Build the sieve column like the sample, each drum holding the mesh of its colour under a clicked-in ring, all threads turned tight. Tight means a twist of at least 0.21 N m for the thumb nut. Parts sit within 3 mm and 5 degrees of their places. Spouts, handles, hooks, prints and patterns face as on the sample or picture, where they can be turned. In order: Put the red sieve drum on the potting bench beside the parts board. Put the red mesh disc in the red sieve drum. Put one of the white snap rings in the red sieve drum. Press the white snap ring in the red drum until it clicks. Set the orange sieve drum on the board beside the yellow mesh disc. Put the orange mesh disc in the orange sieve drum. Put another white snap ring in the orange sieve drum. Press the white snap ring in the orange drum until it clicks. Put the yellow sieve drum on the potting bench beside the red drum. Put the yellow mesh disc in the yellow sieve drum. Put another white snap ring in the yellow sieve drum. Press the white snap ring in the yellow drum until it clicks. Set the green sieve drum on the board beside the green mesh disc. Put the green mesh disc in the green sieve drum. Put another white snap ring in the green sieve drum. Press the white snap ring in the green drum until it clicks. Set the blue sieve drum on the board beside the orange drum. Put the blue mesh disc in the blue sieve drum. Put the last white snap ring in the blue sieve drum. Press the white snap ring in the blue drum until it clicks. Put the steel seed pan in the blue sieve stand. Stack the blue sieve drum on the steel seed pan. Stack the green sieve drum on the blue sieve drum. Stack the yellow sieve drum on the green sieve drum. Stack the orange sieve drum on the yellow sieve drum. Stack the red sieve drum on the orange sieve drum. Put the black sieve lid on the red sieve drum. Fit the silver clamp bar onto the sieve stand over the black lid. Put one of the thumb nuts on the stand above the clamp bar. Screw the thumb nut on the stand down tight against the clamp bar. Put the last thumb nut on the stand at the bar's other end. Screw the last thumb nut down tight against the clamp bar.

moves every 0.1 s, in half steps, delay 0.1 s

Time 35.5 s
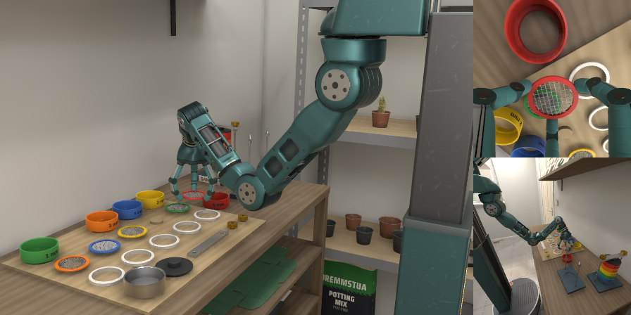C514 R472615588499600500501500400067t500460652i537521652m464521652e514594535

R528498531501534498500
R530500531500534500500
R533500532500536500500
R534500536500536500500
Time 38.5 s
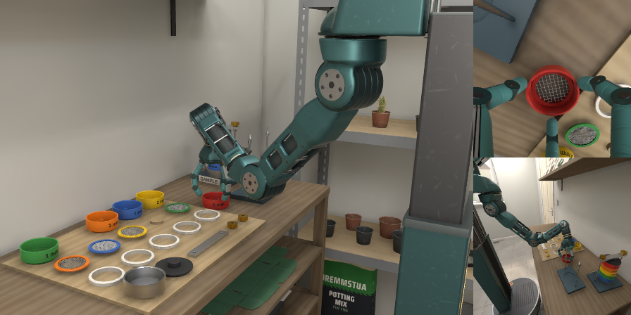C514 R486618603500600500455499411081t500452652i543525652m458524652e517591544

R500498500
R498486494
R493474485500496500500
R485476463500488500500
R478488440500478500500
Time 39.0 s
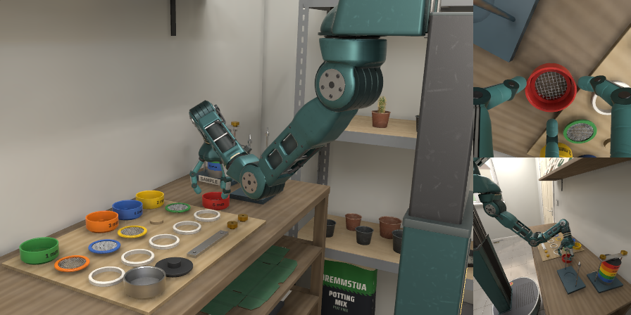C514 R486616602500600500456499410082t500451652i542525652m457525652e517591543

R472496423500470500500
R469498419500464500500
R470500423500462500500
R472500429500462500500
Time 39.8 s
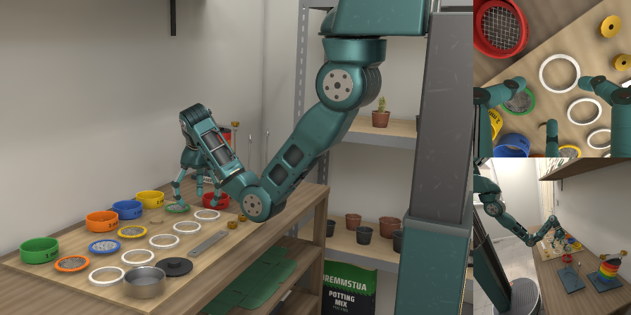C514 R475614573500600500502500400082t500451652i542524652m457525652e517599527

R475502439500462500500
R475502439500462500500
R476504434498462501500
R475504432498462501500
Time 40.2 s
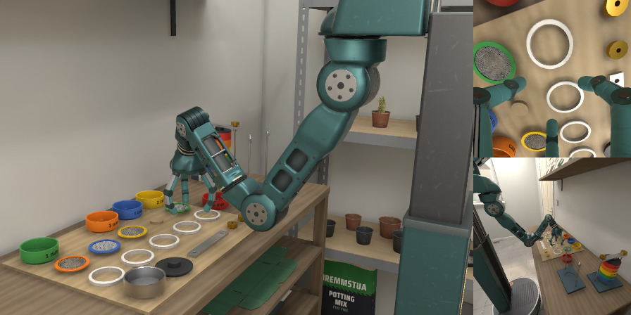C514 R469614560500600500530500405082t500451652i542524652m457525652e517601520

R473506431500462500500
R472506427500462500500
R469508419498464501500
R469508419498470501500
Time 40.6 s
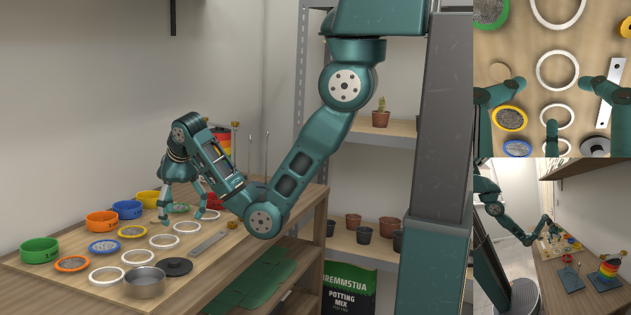C514 R464615545500600500555500417082t500451652i542524652m457525652e518603514

R473508433498478501500
R482506453500488500500
R491504478
R498500492
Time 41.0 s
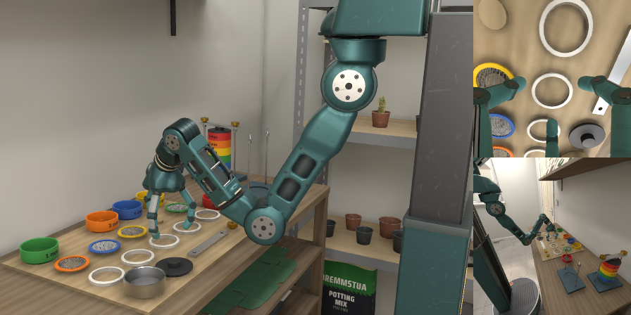C514 R458617531500600500568500427082t500451652i542524652m457525652e518604508

R500500500498500501500
hold
hold
R501510502
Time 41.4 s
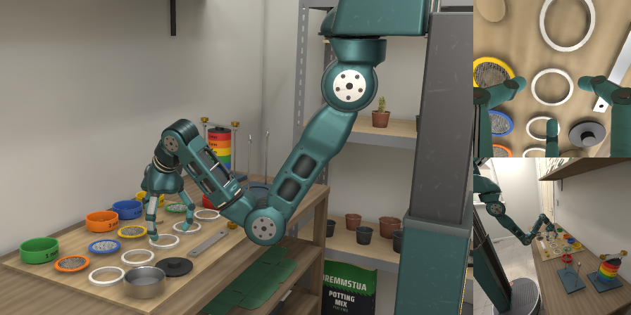C514 R458617530500600500569499427082t500451652i542524652m457525652e518604508

R501522502
R502528501
R502528501
R501522502
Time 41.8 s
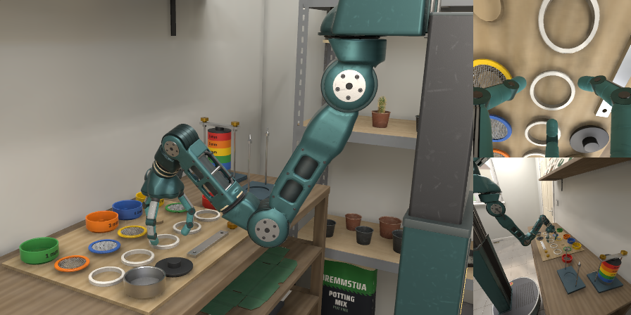C514 R458621530500600499568499427082t500451652i542524652m457525652e520605508

R498516501
hold
hold
hold
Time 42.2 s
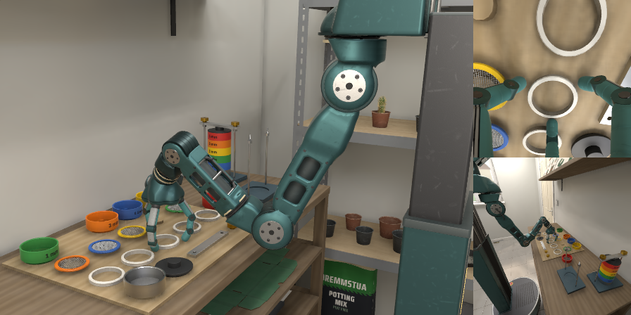C514 R458624531500600500568499427082t500451652i542524652m457525652e522606507

R500502500t500506500i495497500m505497500
Rt500511500i490494500m510494500
Rt500512500m510494500
Rt500512500i490494500m510494500
Rt500501500i498499500m502499500
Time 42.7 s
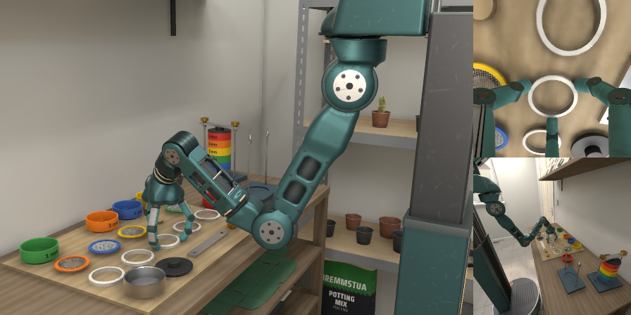C514 R458624530500600500568499427068t500459653i538522653m463521653e522606507

Rt500504498i493496498m507496498
R501496502i492496498
R502480506t500506498
R508468520501504502500i493496499
R517468543501508502500
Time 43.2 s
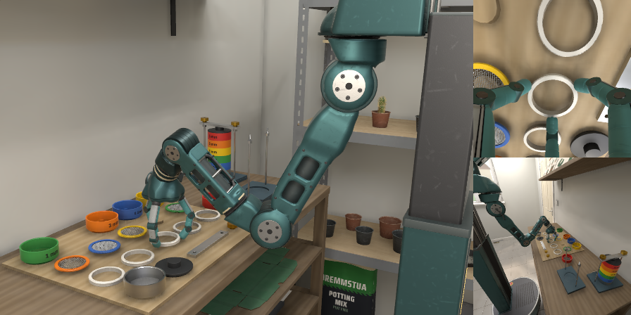C514 R458621531500600499568500427068t500459652i537521652m463521652e521605508

R527476567500512500500
R532482586500516500500
R538486597499520498500
R538490597499522498500
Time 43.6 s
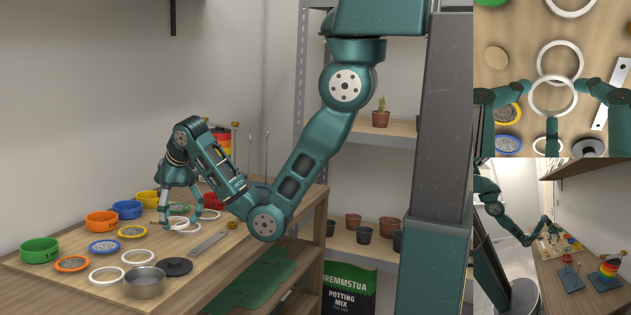C514 R464617546499600499561500420068t500459652i537521652m463521652e520604514

R538492597502524499500
R538494597502524499500
R538494599502524499500
R538496599502526499500
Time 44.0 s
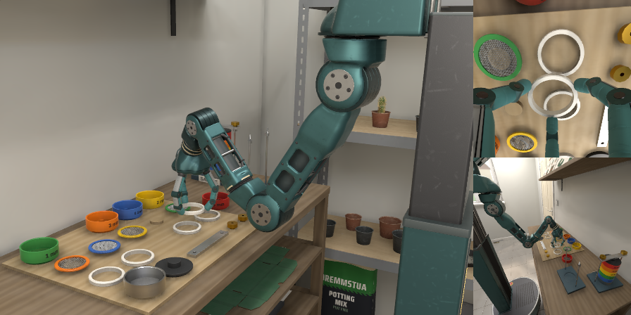C514 R472615567500600499546499411068t500459652i537521652m463521652e521602523

R538498599502524499500
R537498600500522500500
R535498596500520500500
R536498590502518499500
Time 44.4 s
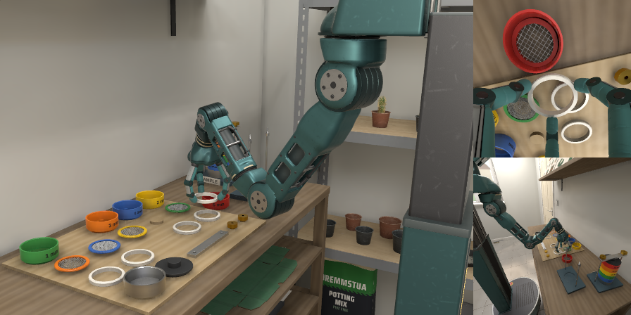C514 R480615588500600499530499405068t500459652i537521652m463521652e522599533

R531498574502512499500
R521498556502506499500
R512498532
R504500513
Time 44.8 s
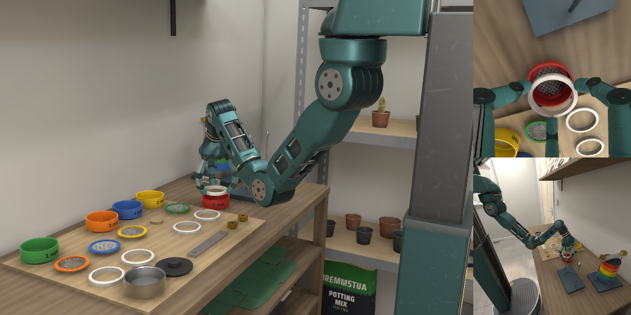C514 R486614602500600499523499403068t500459652i537521652m463521652e523595542

R501500502
hold
hold
hold
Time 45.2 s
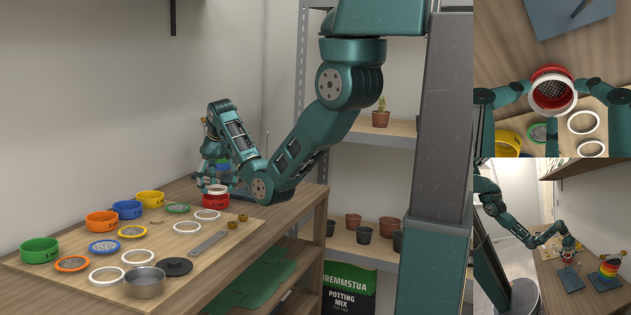C514 R486614603500600500523500403068t500459652i537521652m463521652e523594543

R500508500
R498516501
R498520499
R499518498
R500510500
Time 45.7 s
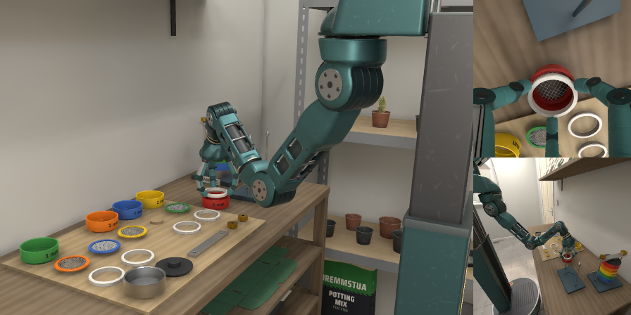C514 R486617603500600500523500403068t500459652i537521652m463521652e524595542

hold
hold
R500500500
Rt500504500i495497499m505497499
Rt500501500i498499500m502499500
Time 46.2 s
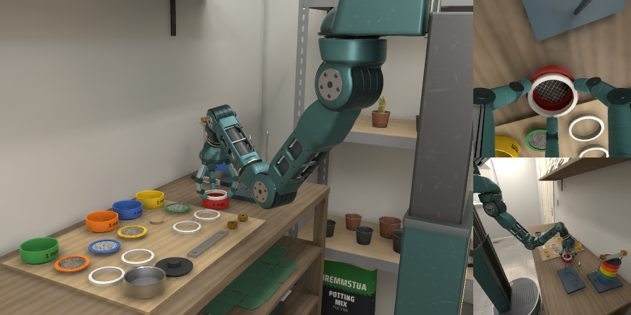C514 R486618603500600500523500403068t500459652i537521652m463521652e524596541

Rt500499500i501500500m499500500
Rt500499500i501501500m499501500
Rt500498500i502501500m498501500
Rt500498500i502501500m498501500
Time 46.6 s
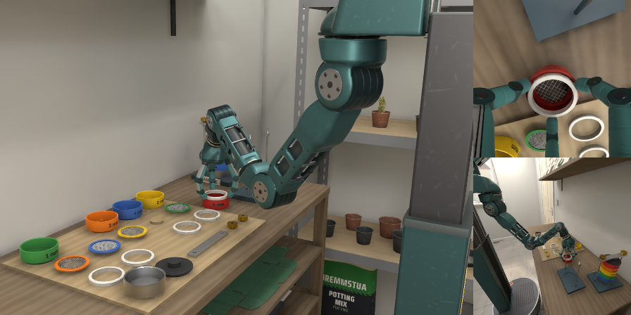C514 R486618603500600500523500403071t500457652i539522653m462522652e524596541

Rt500497500i502501500m498501500
Rt500497500m498501500
hold
Rt500498500
hold
R500496500
R500492500
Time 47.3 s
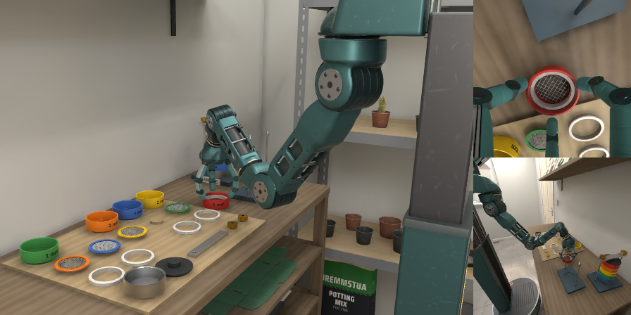C514 R486618603500600500523500403077t500453652i540523653m460523652e524596541

R500492500
hold
hold
hold
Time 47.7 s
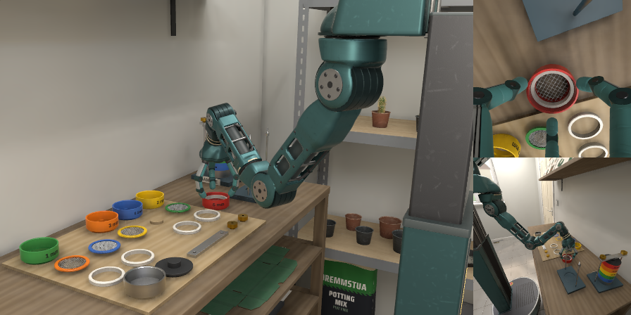C514 R486617603500600500523500403077t500453652i540523653m460523652e524595542

R501500502t500505500i495497500m505497500
R499500504t500511500i490494500m510494500
R500500506t500512500i489494500m510494500
R498500507t500512500i489494500m510494500
R498500507t500505499i494496498m506497498
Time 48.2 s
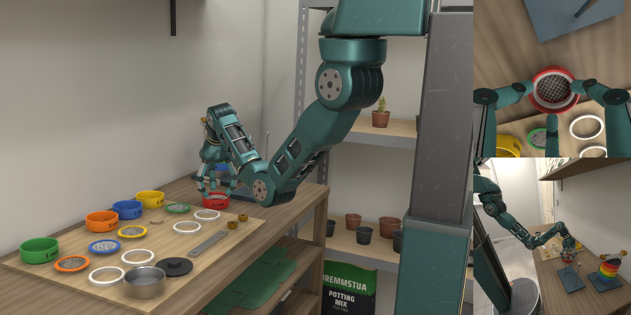C514 R486617604500600500523500403057t500463652i531518653m468518652e524595542

R498500509501502502500t500518494i477487490m523487490
R499500511t500503500i498499500m503498500
R497500511t500512496i485491494m514492495
R497500511t500494503i509505505m491505505
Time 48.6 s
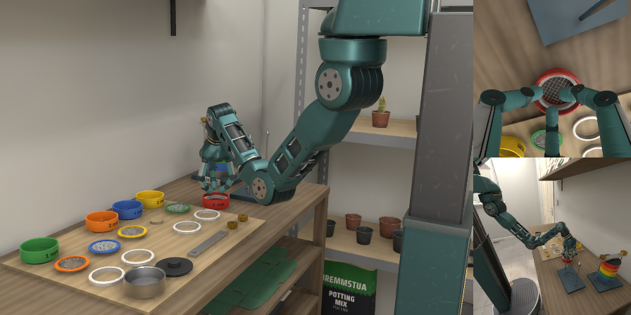C514 R486617606500600500522500403029t500475650i518511649m482511649e524594543

R497500511i507504503
R497500511
R499500511
R498500509
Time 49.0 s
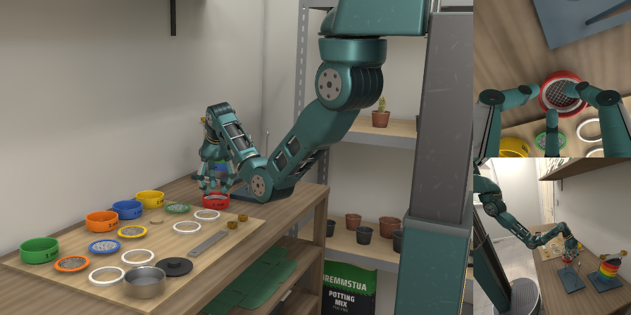C514 R485617608500600500522500403041t500471652i524514652m475514652e523593545

R498500507
R497500505
R499502504
R501506502
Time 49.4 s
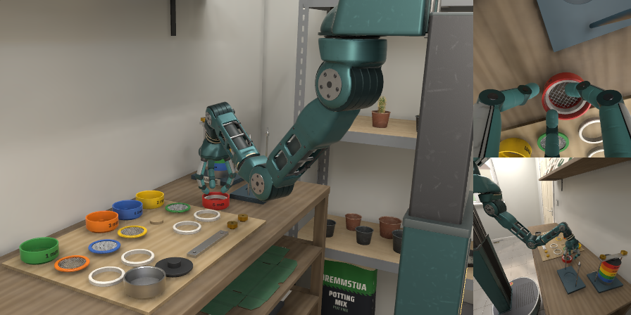C514 R485617610500600500522500403042t500471652i525515652m474515652e523592546

R501512502
R500518500
R500518500
R499520498
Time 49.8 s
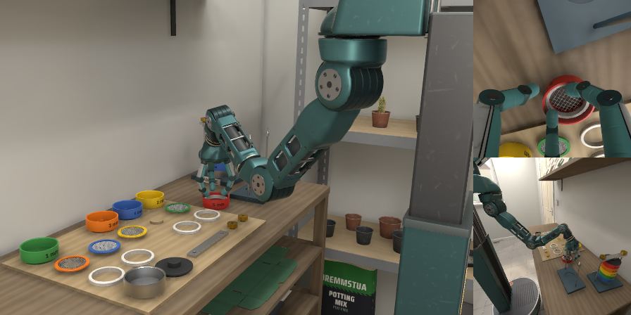C514 R485620610500600500522500403042t500471652i525515652m474515652e523593545

R500520500
R500526500
R500534500
R500538500
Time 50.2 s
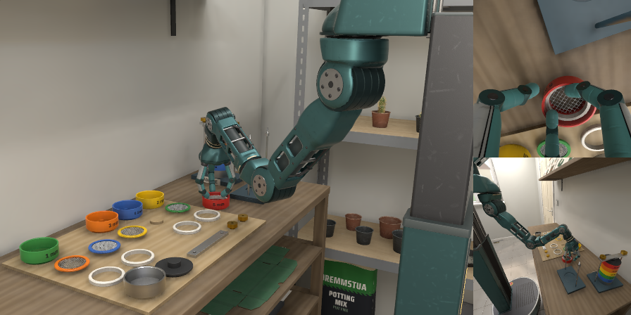C514 R485621610499600501522501403042t500471652i525514651m475515652e523593545

R500542500i502501502
Ri502501503
R500538500m499501502
R500528500i503502504m499501503
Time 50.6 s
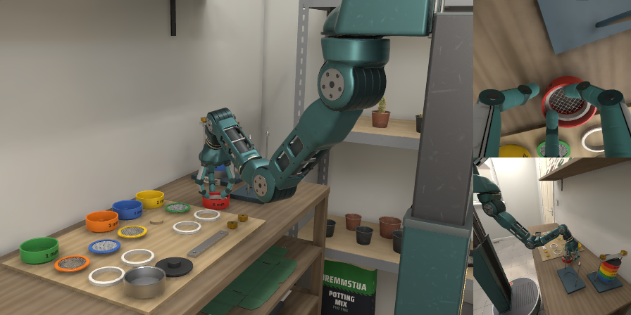C514 R485621610499600501522501403041t500470652i524514651m475514651e524593545

R500516500
R500506500i504502504
R501496498
R501488496i505503502
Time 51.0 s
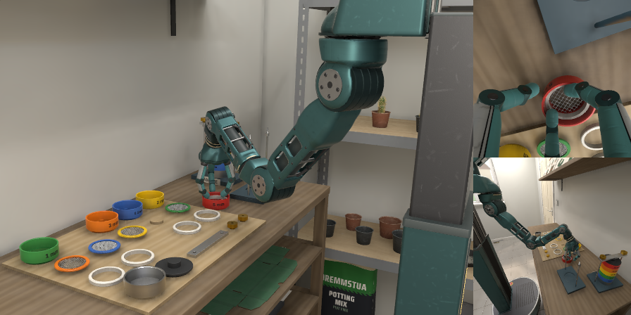C514 R485621610500600500522500403041t500470652i524514653m475514653e523593545

R503482495
R503478495i500500499m500500499
R501480496i498499498
hold
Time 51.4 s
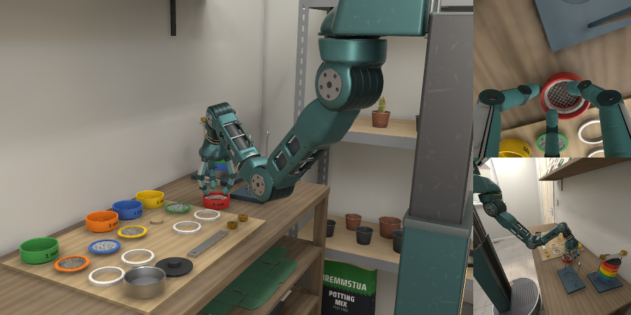C514 R485617609499600500522500403044t500470652i528516654m474515653e523593545

R500496500
hold
hold
R491498492t500497500i502501500m498501500
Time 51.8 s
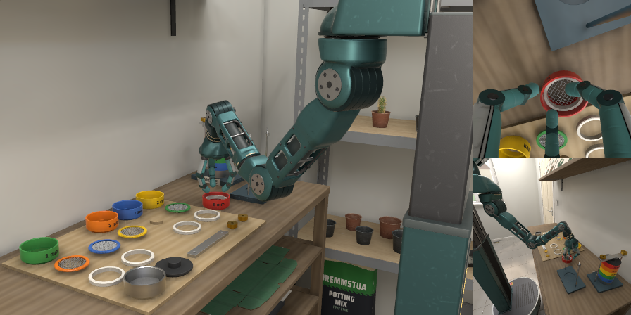C514 R485616609500600500522500403043t500470652i526515653m474515653e523592546

R480496483t500492500i507504500m493504500
R467494474500498500500t500486500i512507500m488507500
R456492465t500483500i515509500m485509500
R445490456500496500500t500483500i515509500m484509500
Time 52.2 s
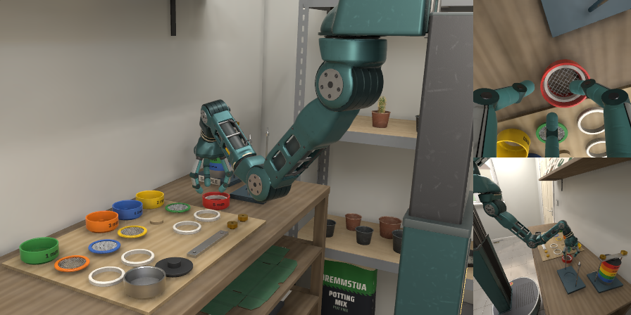C514 R480615605500600500523500403062t500460652i534519653m466519653e521592544

R437488452500494500500
R434488449500492500500
R434490447500492500500
R436492446500492500500
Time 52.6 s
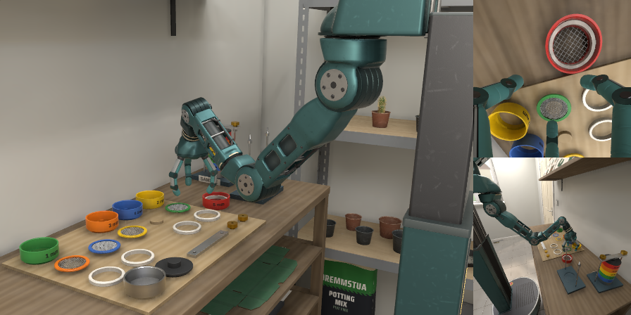C514 R467613595500600500527500404090t500446652i546526653m454527653e514591540

R434494447498492501500
R434496447498492501500
R434498447500492500500
R434498447500490500500
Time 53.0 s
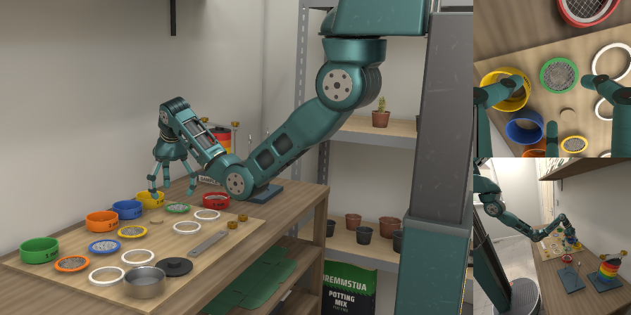C514 R453612584500600500533500406091t500446652i546527653m453527653e507588536

R434498449500490500500
R434500449500492500500
R436502446500492500500
R436502446500492500500
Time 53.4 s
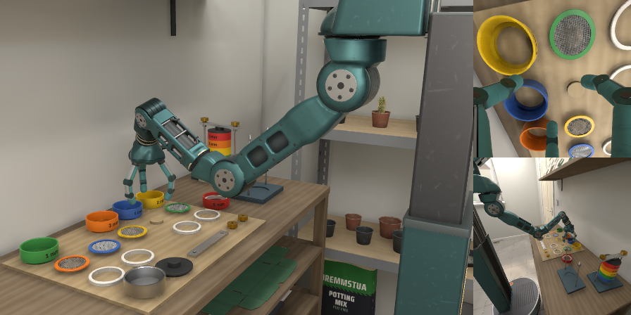C514 R439612573500600500539500408091t500446652i546527653m453527653e499585531

R434502447501492502500
R434502449501494502500
R437502450500494500500
R442500453500494500500
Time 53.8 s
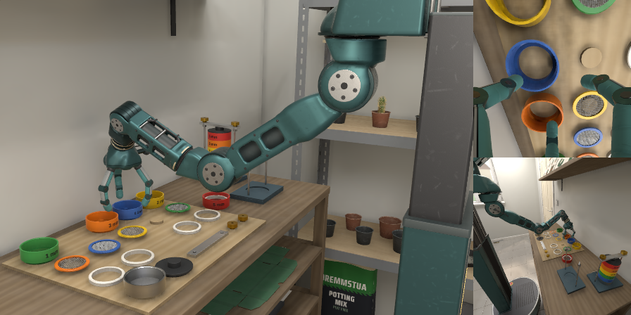C514 R426612562500600500544500410091t500446652i546527653m453527653e492579525

R450500459
R462500470499498502500
R475500480
R489500491
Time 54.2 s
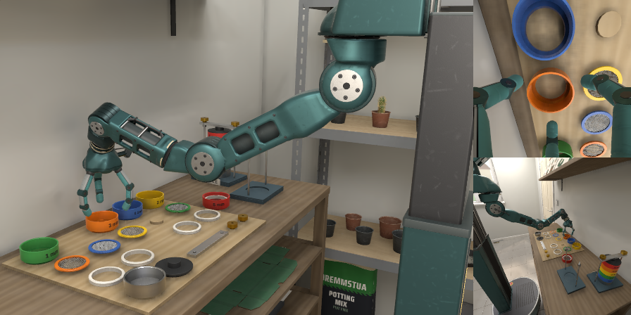C514 R416612554500600500546500411091t500446652i546527653m453527653e486572521

hold
hold
R498516501
R498530499
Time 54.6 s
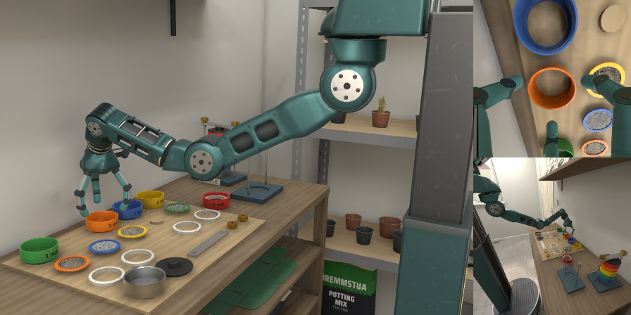C514 R415612553500600500546500411091t500446652i546527653m453527653e485571521

R499538498
R500534500
R500522500
hold
